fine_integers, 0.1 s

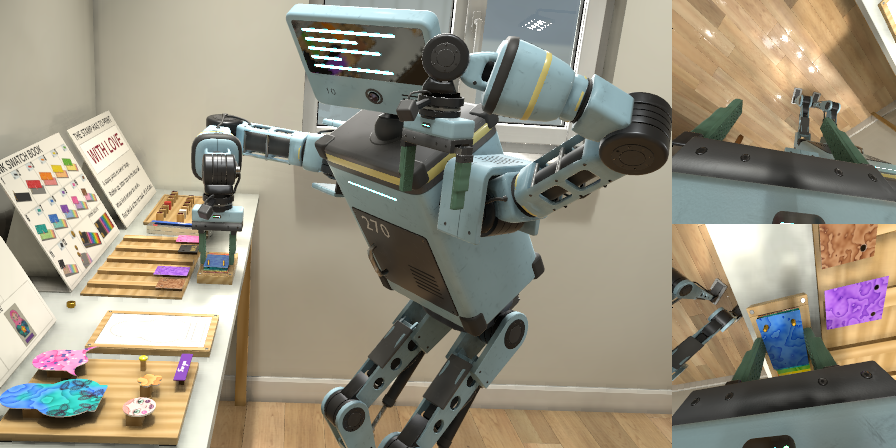R 412 -250 845, 0 1 -100, 86 -51 -1, 53. L 327 338 1135, 0 0 -100, 0 -100 0, 110. Base. Camera 1059 1113 1378, -56 -78 -28, -82 56 7
41230,-25009,84470,-27272,-15450,-24,5322,32692,33834,113462,31394,1,3,11000,0,0,0

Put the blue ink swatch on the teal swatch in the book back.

41229,-25009,84260,-27276,-15455,-31,4856,32690,33836,113462,31395,1,2,11000,2,0,1
